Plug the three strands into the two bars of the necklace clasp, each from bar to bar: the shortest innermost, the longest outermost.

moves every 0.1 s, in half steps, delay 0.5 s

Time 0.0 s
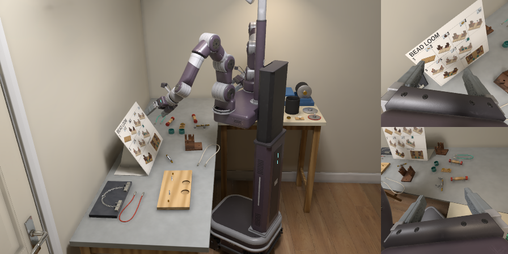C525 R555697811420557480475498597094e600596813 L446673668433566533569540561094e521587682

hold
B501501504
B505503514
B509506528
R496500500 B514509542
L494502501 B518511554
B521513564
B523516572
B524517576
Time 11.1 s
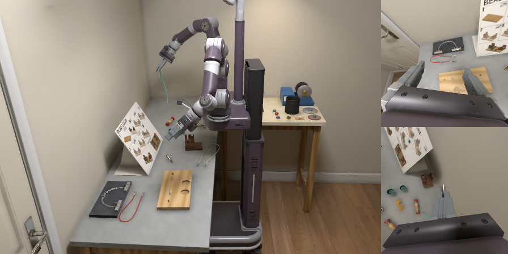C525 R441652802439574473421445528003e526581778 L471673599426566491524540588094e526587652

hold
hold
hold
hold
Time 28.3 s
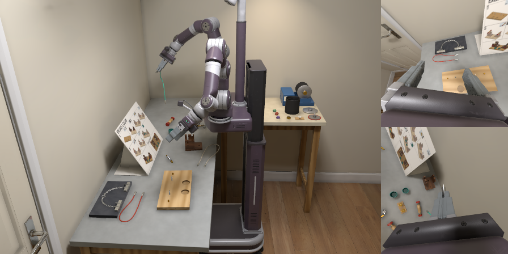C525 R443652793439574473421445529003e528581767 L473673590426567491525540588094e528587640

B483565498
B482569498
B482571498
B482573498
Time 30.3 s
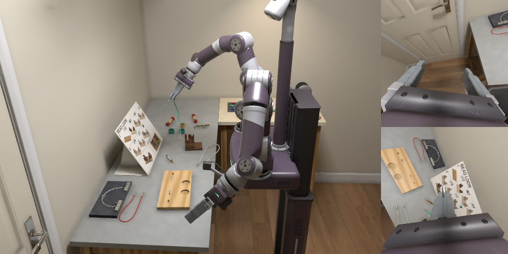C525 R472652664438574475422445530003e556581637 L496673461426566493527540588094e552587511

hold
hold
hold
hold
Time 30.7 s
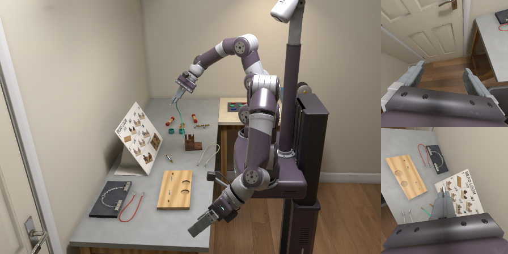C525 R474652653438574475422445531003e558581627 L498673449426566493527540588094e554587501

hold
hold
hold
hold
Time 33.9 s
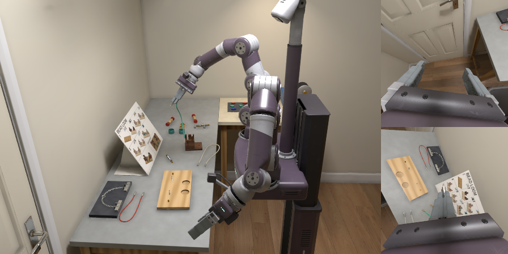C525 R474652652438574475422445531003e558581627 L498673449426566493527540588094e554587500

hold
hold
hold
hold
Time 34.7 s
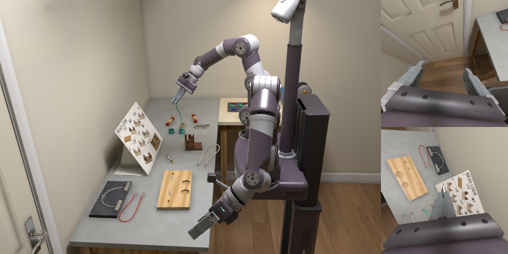C525 R474652652438574475422445531003e558581627 L498673449426566493527540588094e554587500

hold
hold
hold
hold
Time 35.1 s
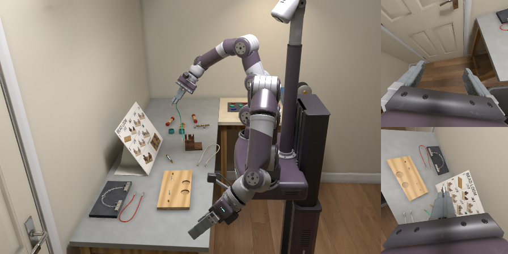C525 R474652652438574475422445531003e558581627 L498673449426566493527540588094e554587500

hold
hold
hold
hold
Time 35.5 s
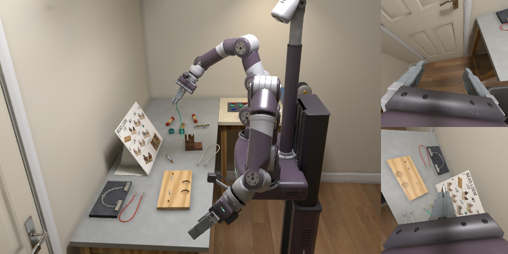C525 R474652652438574475422445531003e558581627 L498673449426566493527540588094e554587500

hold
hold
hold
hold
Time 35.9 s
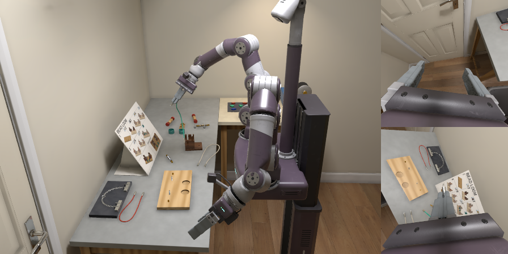C525 R474652652438574475422445531003e558581627 L498673449426566493527540588094e554587500

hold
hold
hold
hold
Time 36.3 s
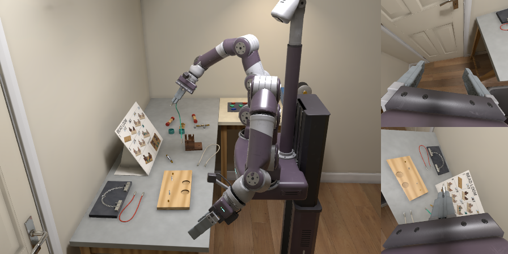C525 R474652652438574475422445531003e558581627 L498673449426566493527540588094e554587500

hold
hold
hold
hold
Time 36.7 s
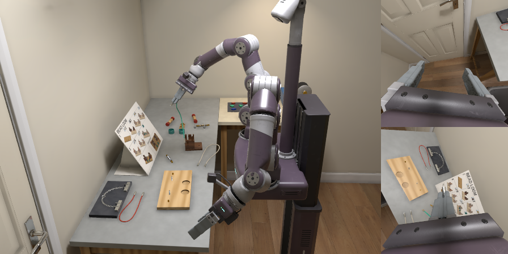C525 R474652652438574475422445531003e558581627 L498673449426566493527540588094e554587500

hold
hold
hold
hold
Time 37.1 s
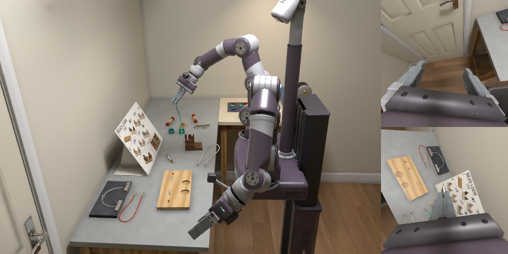C525 R474652652438574475422445531003e558581627 L498673449426566493527540588094e554587500

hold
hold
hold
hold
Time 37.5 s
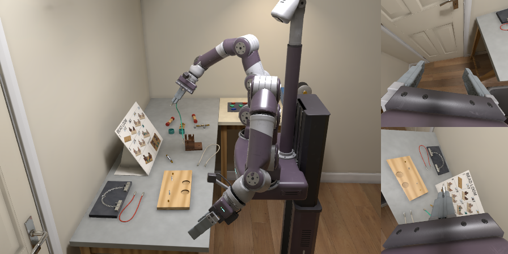C525 R474652652438574475422445531003e558581627 L498673449426566493527540588094e554587500

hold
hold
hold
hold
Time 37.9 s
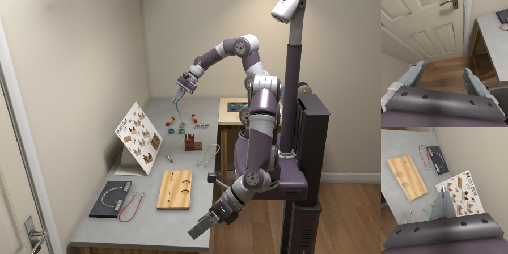C525 R474652652438574475422445531003e558581627 L498673449426566493527540588094e554587500

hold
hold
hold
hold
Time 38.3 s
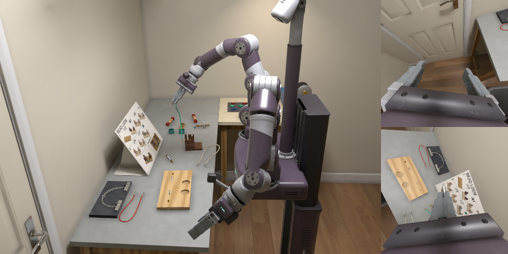C525 R474652652438574475422445531003e558581627 L498673449426566493527540588094e554587500

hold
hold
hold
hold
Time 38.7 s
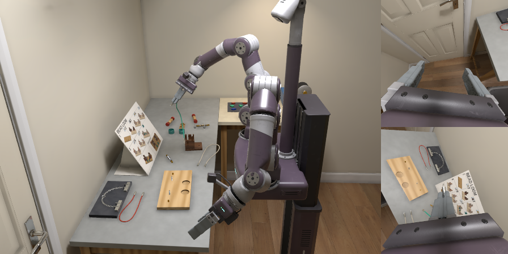C525 R474652652438574475422445531003e558581627 L498673449426566493527540588094e554587500

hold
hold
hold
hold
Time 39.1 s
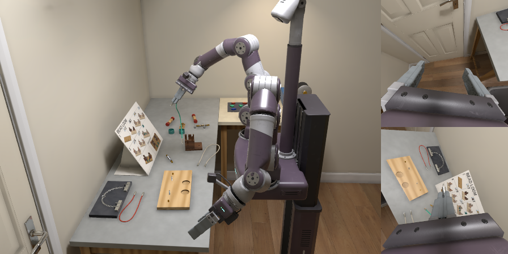C525 R474652652438574475422445531003e558581627 L498673449426566493527540588094e554587500

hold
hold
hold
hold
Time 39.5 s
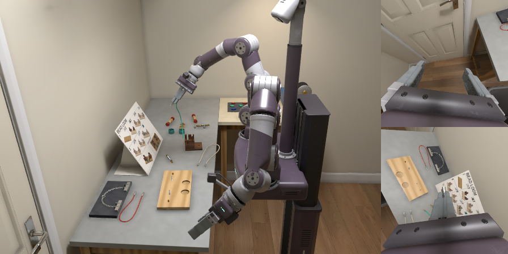C525 R474652652438574475422445531003e558581627 L498673449426566493527540588094e554587500

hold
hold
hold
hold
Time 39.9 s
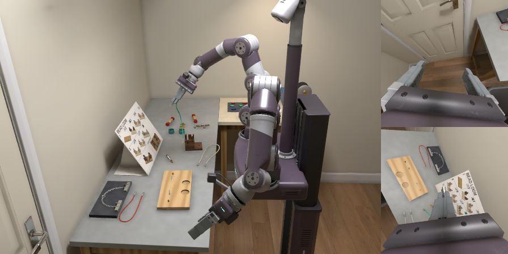C525 R474652652438574475422445531003e558581627 L498673449426566493527540588094e554587500

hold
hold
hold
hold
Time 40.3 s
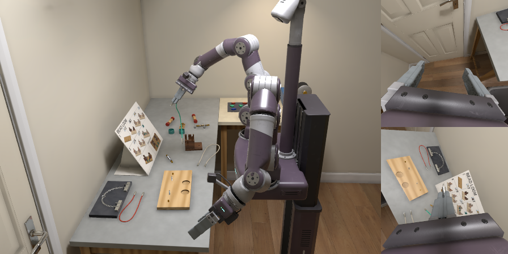C525 R474652652438574475422445531003e558581627 L498673449426566493527540588094e554587500

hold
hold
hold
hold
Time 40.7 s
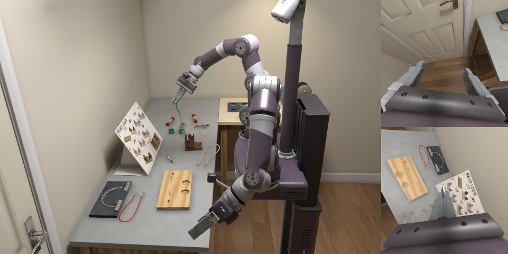C525 R474652652438574475422445531003e558581627 L498673449426566493527540588094e554587500

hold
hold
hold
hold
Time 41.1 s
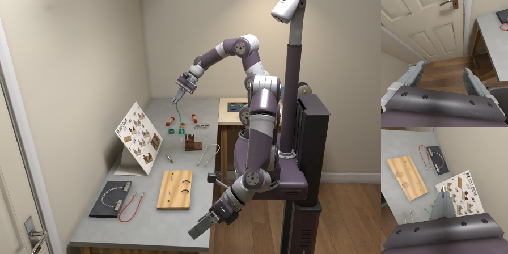C525 R474652652438574475422445531003e558581627 L498673449426566493527540588094e554587500

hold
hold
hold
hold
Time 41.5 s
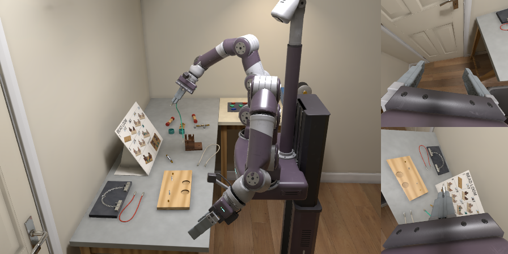C525 R474652652438574475422445531003e558581627 L498673449426566493527540588094e554587500

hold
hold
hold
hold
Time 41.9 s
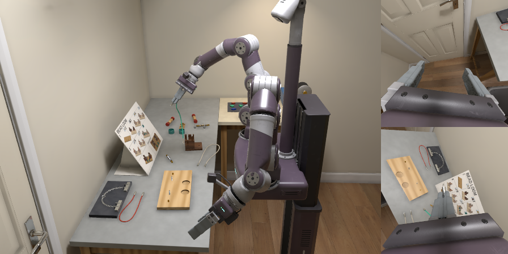C525 R474652652438574475422445531003e558581627 L498673449426566493527540588094e554587500

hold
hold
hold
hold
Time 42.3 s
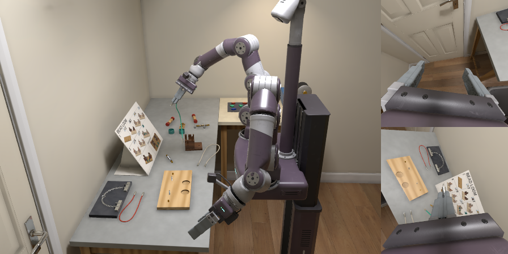C525 R474652652438574475422445531003e558581627 L498673449426566493527540588094e554587500

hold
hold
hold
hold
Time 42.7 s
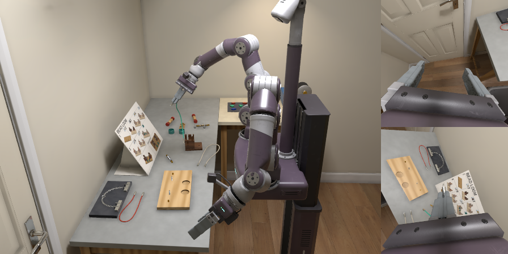C525 R474652652438574475422445531003e558581627 L498673449426566493527540588094e554587500

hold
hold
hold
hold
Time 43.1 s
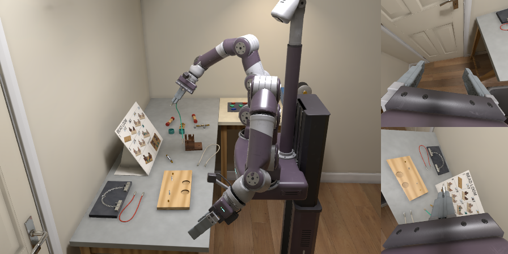C525 R474652652438574475422445531003e558581627 L498673449426566493527540588094e554587500

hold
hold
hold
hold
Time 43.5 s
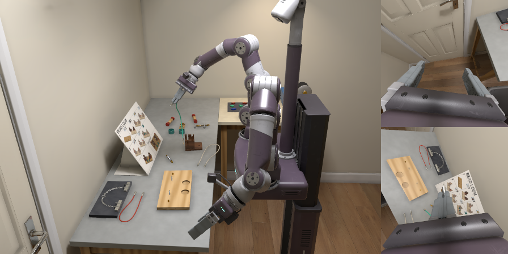C525 R474652652438574475422445531003e558581627 L498673449426566493527540588094e554587500

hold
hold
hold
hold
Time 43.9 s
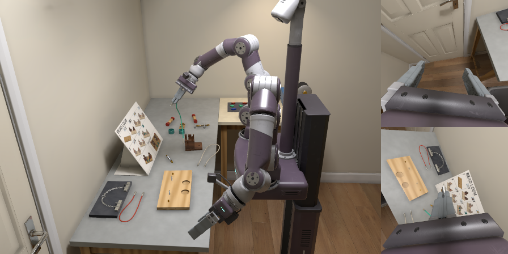C525 R474652652438574475422445531003e558581627 L498673449426566493527540588094e554587500

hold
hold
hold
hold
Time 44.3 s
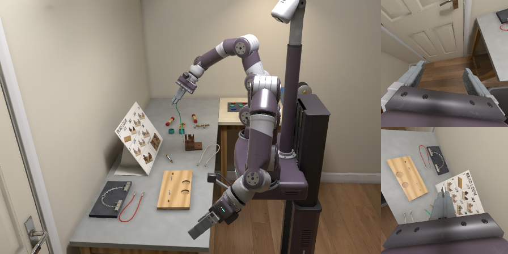C525 R474652652438574475422445531003e558581627 L498673449426566493527540588094e554587500

L492506519502504500500
L482516540504508500494
L470526563504512498500
L462532580506516497495
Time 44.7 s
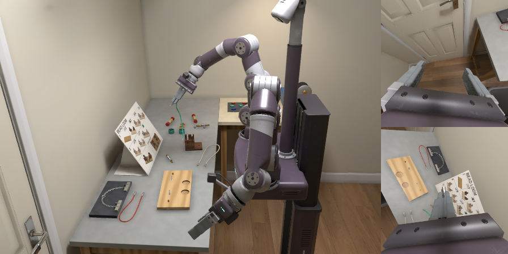C525 R474652652438574475422445531003e558581627 L498673449426566493527540588094e554587500

L459538592508520497500
L457540597508520497495
L455542597508520497500
L455542597508520497496
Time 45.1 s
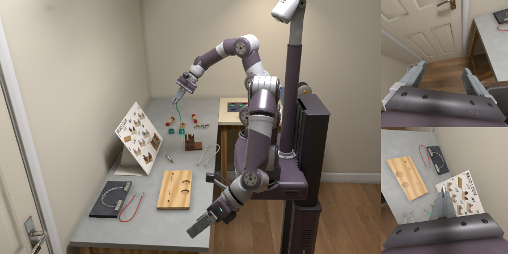C525 R474652652438574475422445531003e558581627 L496675452426567496530538587088e553587500

L457542599508520497500
L457542599508520495495
L457540597508522495500
L457540597508522495495
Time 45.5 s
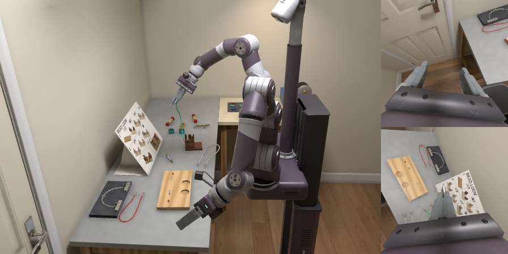C525 R474652652438574475422445531003e558581626 L487683470427568508541534585078e549589502

L457540595508520497500
L457542597508520497495
L459542596506520495500
L459540596506520495496
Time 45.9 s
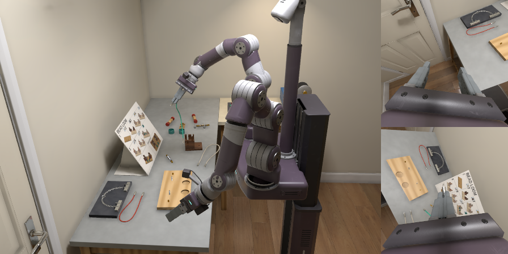C525 R474652652438574475422445531003e558581626 L477693493432570523555528579069e539593504

L457540595506520495500
L457540595508520495495
L457540595508520495500
L459540594506520495495
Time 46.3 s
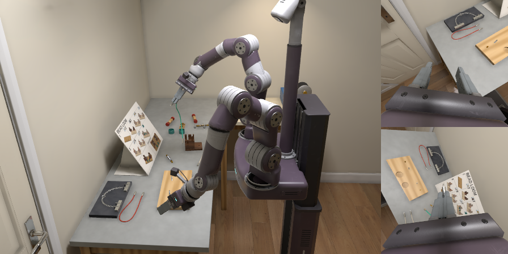C525 R474652652438574475422445531003e558581626 L467702513439571536567522571059e527599507

L459540594505520493500
L459540592505520493496
L457540593506520495500
L457538593506520495495
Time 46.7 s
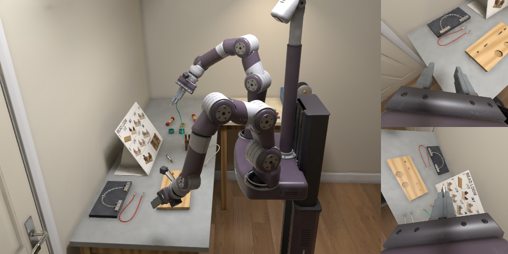C525 R474652652438574475422445531003e558581626 L458710532448571546577516562050e514607513

L457538593505518493500
L459540592503518494495
L459540592503520494500
L459540590504520496497
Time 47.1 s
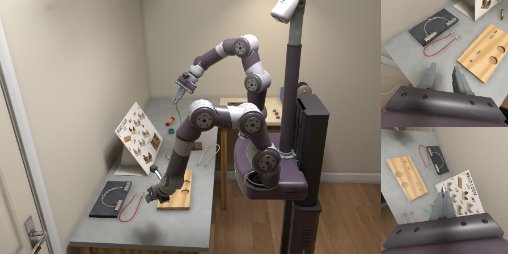C525 R474652652438574475422445531003e558581626 L449719552459572556586510550041e502617522

L460542584504516496500
L467542572504512496500
L479538550502508498500
L489532529
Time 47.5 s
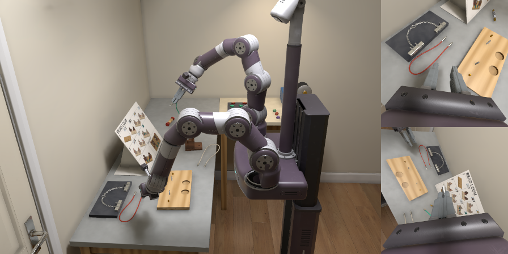C525 R474652652438574475422445531003e558581626 L442727569469572562592505540031e495626530

L495518511
hold
hold
hold
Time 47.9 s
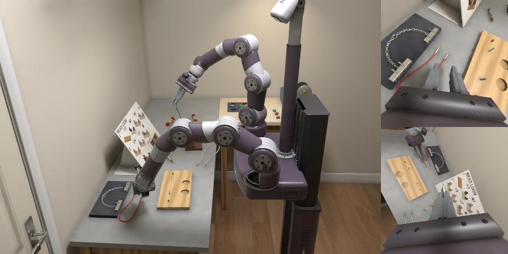C525 R474652653438574475422445531003e558581626 L433737588482572567596500527028e487643541

hold
L502498500
hold
L504496500
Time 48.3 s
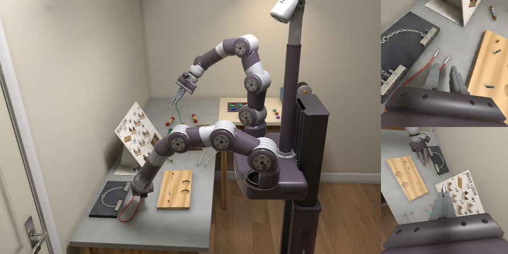C525 R474652653438574475422445531003e558581626 L432741591482572567596500526028e486646542

L504496498
hold
hold
hold
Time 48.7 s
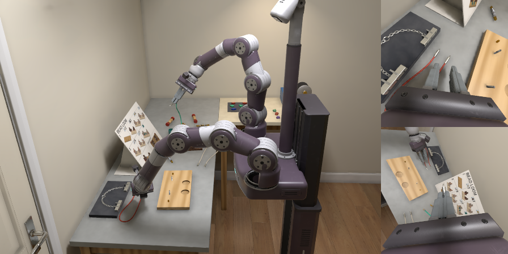C525 R474652653438574475422445531003e558581626 L432741591482572567596500527028e487646542

hold
L499506508
L494516519500502500500
L491524529
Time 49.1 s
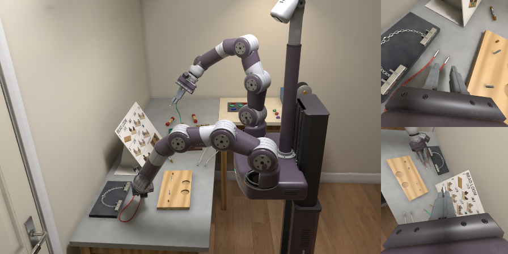C525 R474652653438574475422445531003e558581626 L432740591481572567596500527028e487646542

L491528531
L494526525500500500500
L497524514
L498516504
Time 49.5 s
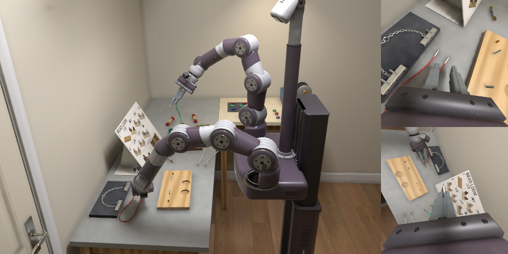C525 R474652652438574475422445531003e558581626 L432742592482572567596500526028e486648543

L500510500
L502506498
L502504500
hold
